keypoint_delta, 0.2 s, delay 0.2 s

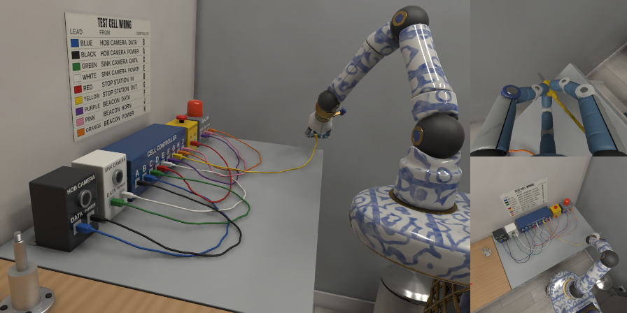R 342 361 1423, 6 66 75, -5 76 -65, 6, tips 0 -8 142, 12 3 143, -12 3 143. Base. Camera 433, 2 32 95, 100 -7 0

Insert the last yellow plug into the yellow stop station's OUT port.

R453489476431487504446507490t500515491i466488472m533488472 B500500500
